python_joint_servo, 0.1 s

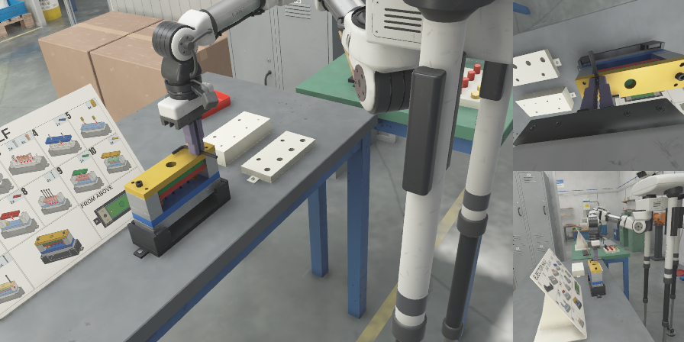R joints 44 105 -88 127 -76 83 81, 598 132 163, 0 0 -100, -1 100 0, 6. Torso joints 668. Base. Camera -93 735 698, 55 -62 -56, -79 -61 -10
arm.servo_j([0.773, 1.840, -1.535, 2.213, -1.335, 1.443, 1.419])
arm.gripper.move(0.006)
torso.move(0.668)
base.move(0.000, 0.000, 0.000)

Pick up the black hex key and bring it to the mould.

arm.servo_j([0.774, 1.838, -1.541, 2.213, -1.339, 1.440, 1.421])
arm.gripper.move(0.000)
